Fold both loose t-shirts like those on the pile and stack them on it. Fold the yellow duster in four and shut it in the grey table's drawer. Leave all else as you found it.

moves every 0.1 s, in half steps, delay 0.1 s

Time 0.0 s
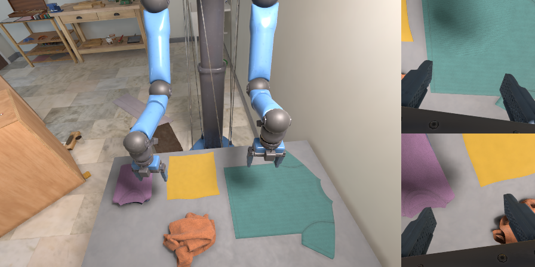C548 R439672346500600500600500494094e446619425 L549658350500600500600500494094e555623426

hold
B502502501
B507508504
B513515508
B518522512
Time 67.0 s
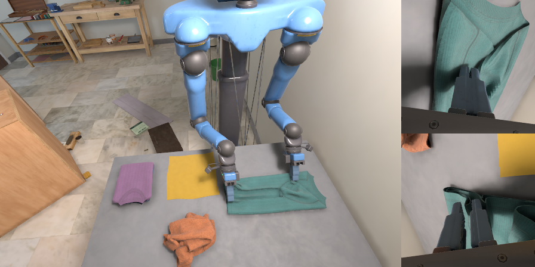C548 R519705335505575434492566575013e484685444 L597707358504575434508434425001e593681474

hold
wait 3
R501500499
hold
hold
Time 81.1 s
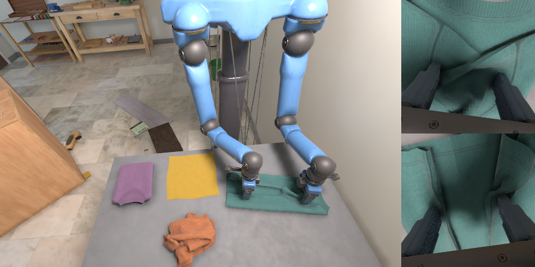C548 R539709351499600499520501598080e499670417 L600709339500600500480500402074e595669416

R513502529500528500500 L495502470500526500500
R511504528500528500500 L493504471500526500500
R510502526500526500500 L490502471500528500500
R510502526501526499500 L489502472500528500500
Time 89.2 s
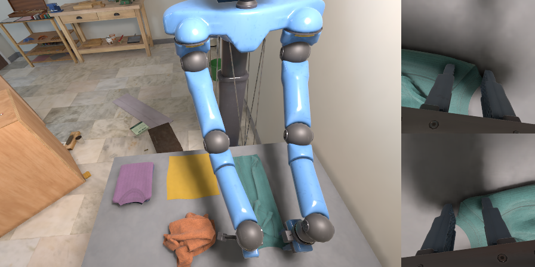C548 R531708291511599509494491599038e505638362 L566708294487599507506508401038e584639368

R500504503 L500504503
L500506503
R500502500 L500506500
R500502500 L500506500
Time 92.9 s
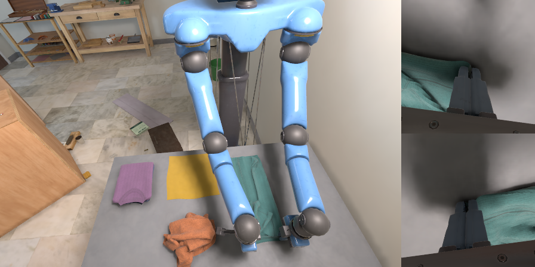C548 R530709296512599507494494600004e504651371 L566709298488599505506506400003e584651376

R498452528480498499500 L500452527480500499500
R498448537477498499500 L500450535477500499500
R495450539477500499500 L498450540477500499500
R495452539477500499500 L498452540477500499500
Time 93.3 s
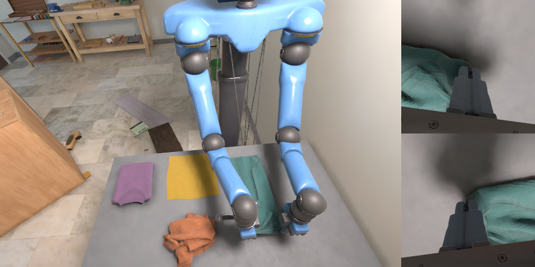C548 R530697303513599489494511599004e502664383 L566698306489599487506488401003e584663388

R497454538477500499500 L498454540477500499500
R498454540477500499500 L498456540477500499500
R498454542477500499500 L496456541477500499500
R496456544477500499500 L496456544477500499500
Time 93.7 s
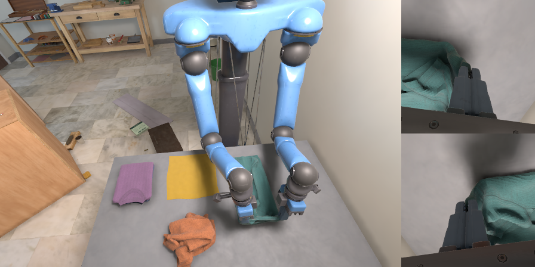C548 R529688311514596474494527596004e500672394 L565689313490596472506473404003e584672400

R496460544477500499500 L498458545477500499500
R498464545479500500500 L498464545479500497500
R497468548479500500500 L497468548479500497500
R497470551480500499500 L497472551480500499500
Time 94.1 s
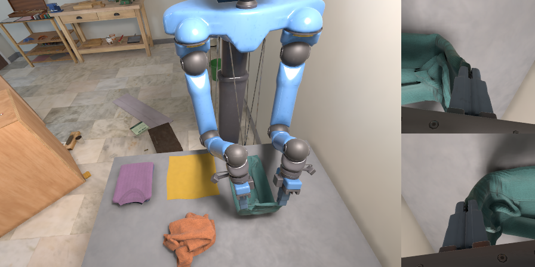C548 R528680321514590458494543590004e498678406 L564680323491590457506457410003e584678411

R496474552483500499500 L496474552482500500500
R496480544486500499500 L496480544486500499500
R498488531489500499500 L497488530489500499500
R499494514 L499494514
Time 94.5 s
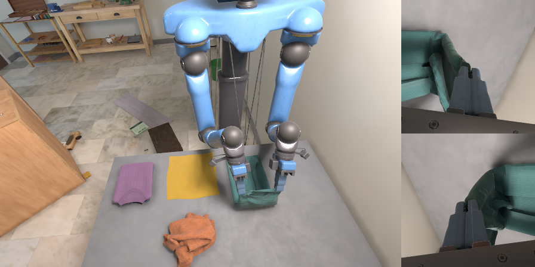C548 R528674331515583447495554584004e496682416 L564675333491583446505446416003e585681421

hold
hold
R500502500
L500500500499500499500
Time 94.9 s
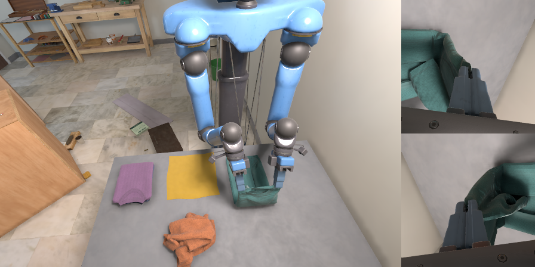C548 R528674332515583446495555583004e496682416 L564675334491583445505445417003e586681422

hold
R499500501
R499500501
hold
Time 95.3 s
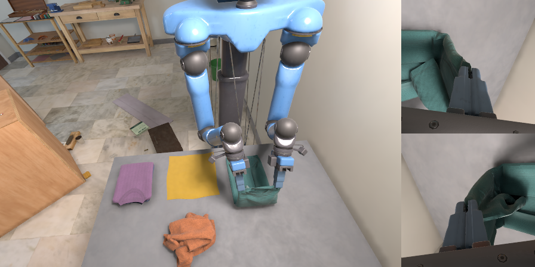C548 R527674332515583446495555583004e496682416 L564675334492583444505444417003e585681422

hold
hold
B496500500
B483500500
B468500500
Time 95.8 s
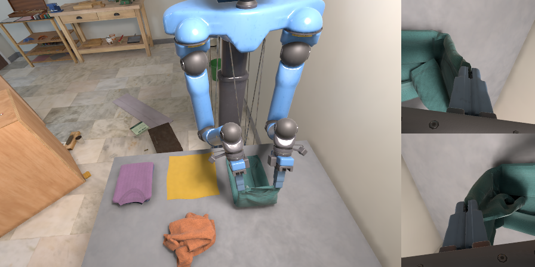C548 R527675334515583447495555584004e496682419 L563675336492583445505445417003e585681425

L499492511 B459500500
B460500500
B469500500
B485500500
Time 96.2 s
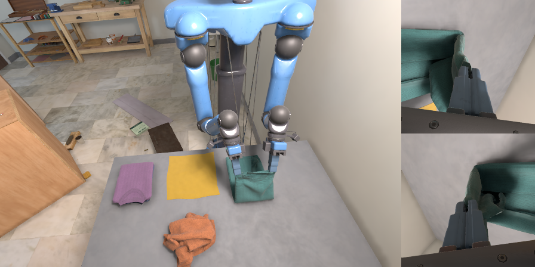C548 R526673353516582445495556583004e495682436 L562673355492582443505444418003e584681441

hold
hold
R500504494
hold
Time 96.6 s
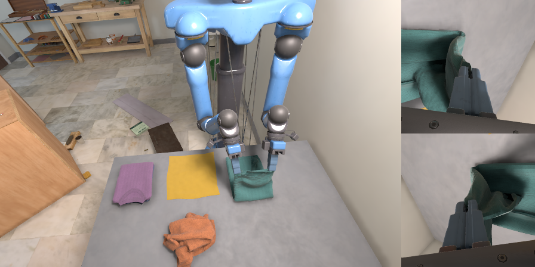C548 R526675351515583447495555584004e495682436 L562675353492583445505445417003e584681441

hold
hold
hold
hold
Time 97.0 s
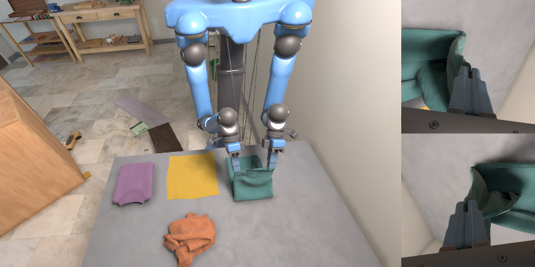C548 R526674353515583446495555583004e495682436 L562674354492583444505444417003e584681442

hold
hold
R499502514497500500500 L499502514497500500500
R499508523494500500500 L499508523494500500500
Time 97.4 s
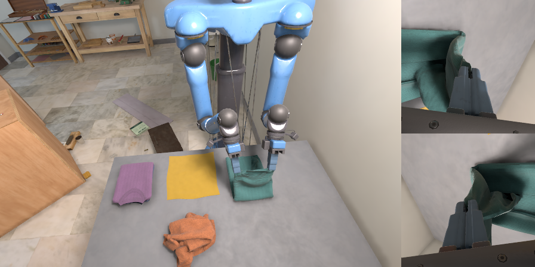C548 R526675353515583446495556583004e494682437 L562675355492582444505444417003e584682443

R498514531492500500500 L498514534492500500500
R498520540492500500500 L498520542492500500500
R498524542489500499500 L496522544490500501500
R498526542489500499500 L498524542489500499500
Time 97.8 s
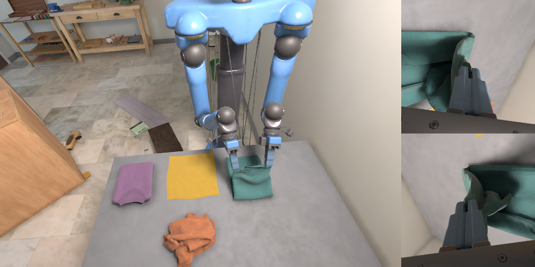C548 R526679361516578440495561579004e489685450 L561679363492579439505439421003e588685456

R498526542492500500500 L498528542492500500500
R496528541493500498500 L498530540493500501500
R497532538494500500500 L498532537493500501500
R498534537494500500500 L498534537494500500500
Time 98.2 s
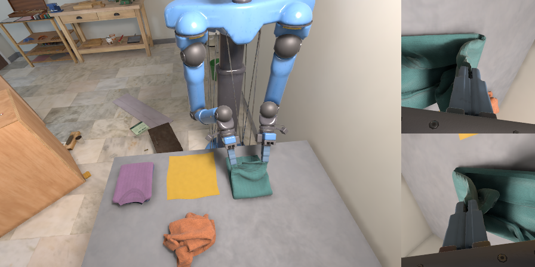C548 R525685370516575436495566575004e481685465 L561686372492575434505434425003e594685471

R498536537 L498536537496500498500
R495538537497500500500 L497536538496500498500
R498536537494500500500 L498536537496500501500
R498536537 L498536537496500501500
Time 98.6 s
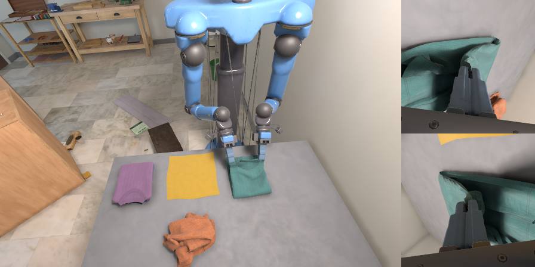C548 R524694378516573433495568573004e472683477 L560694380492573432505432427003e602684483

R497536538 L498536537
R497534535497500500500 L500534535497500500500
R497528530 L498528528
R497520521 L497520521
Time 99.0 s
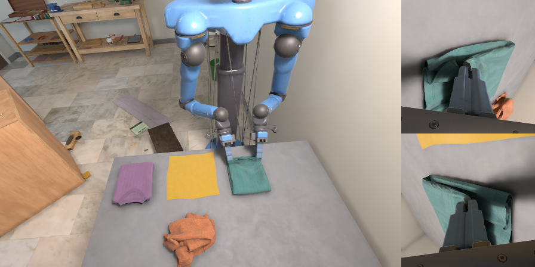C548 R523701385516571432495570572004e464680484 L560701388492571430505431428003e609681491

R498510510 L499510511
hold
hold
hold
hold
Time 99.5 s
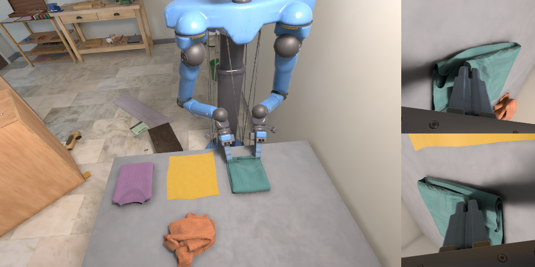C548 R523702387516571432496569572004e462679485 L559702389492572431505431428003e611680492

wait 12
R500502503 L500500503499500499500
L500502506
R500504506497500500500 L500504506497500500500
R500504508 L500504506
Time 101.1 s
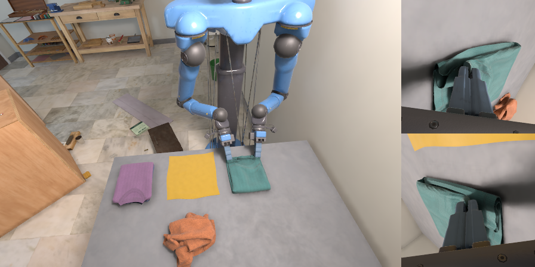C548 R523703387517571432496570572004e461679486 L559703390493571430504430429003e612680492

R498504507 L501504507
R498502504 L501502504499500499500
L500502503
hold
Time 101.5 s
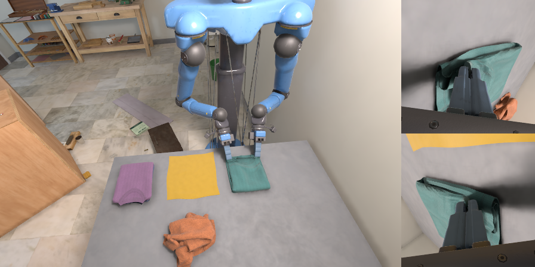C548 R523703388517571431496570571004e460678486 L559703391493570429504429429003e613679493

R500500500497500500500
hold
R499500501500500500500
hold
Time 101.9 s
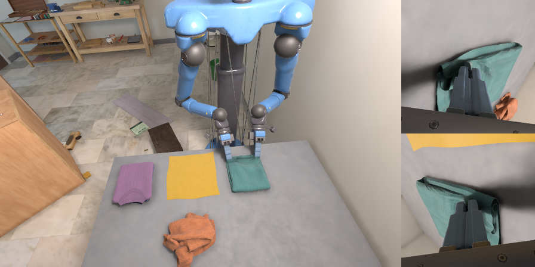C548 R523704388517570430496571570004e459678486 L559703391493570429504429429003e613679493

R500498500
hold
R500500500500500500528 L500498500500500500529
R500500500
hold
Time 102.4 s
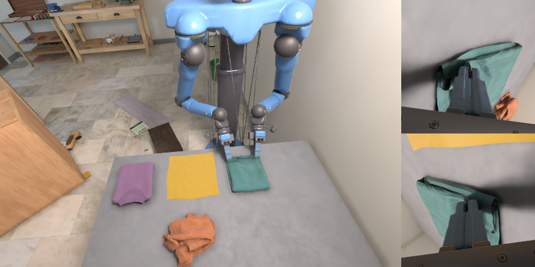C548 R523703388517570431496571570006e460678486 L559703391493570429504429429003e613679493

hold
hold
hold
hold
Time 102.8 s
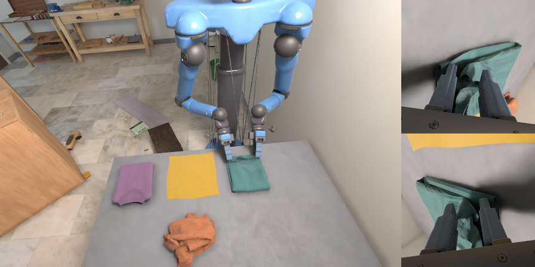C548 R523703388517570431496571570032e460678486 L559703391493570429504429429032e613679493

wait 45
R500498508 L501500507
R499498517 L501498516
R497496524 L500496524499500501500
R497494530 L498494528500500503500
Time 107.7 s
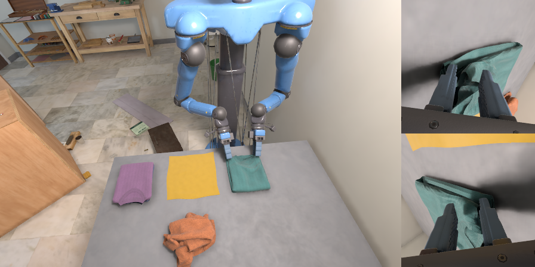C548 R523703392517570431496571570032e456677487 L559703394493570429504429430032e616678494

R498490531503500500500 L498490531504500502500
R500486530506500500500 L498488528506500500500
R499482525510500502500 L499484525508500500500
R499480523511500501500 L497480524510500499500
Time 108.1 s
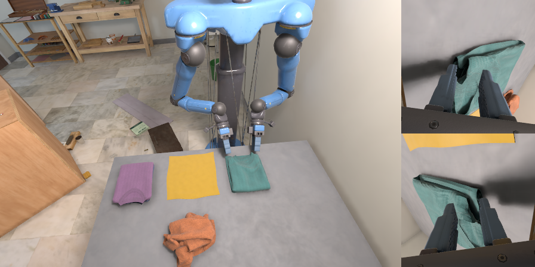C548 R522700398516573434495568573032e452675486 L559700400492573432505432427032e620677493

R500480518508500500500 L498480518508500500500
R499486514506500500500 L499484514507500502500
R498492507
hold
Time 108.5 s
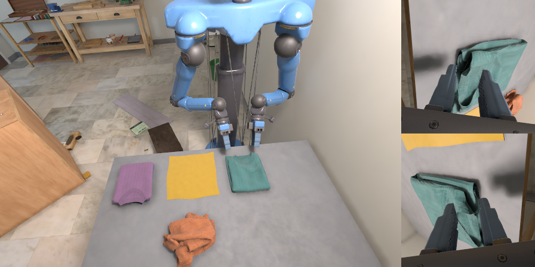C548 R522697401516576437495565576032e452676485 L559697403491576435505436424032e620677492

R500500500 L500500500
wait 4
R500498497
hold
hold
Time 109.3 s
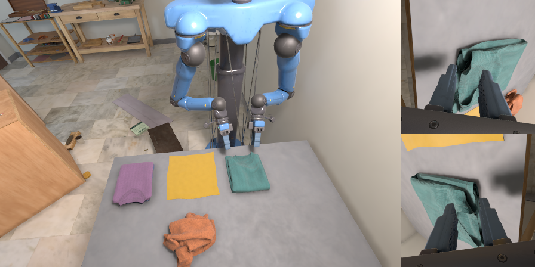C548 R522697401516576437495565576032e452676485 L559697403491576435505436424032e620677492

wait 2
R500502500
Re499490501 Le503490503
Re497482503 Le504480504
Re496476504 L500502500e505476506
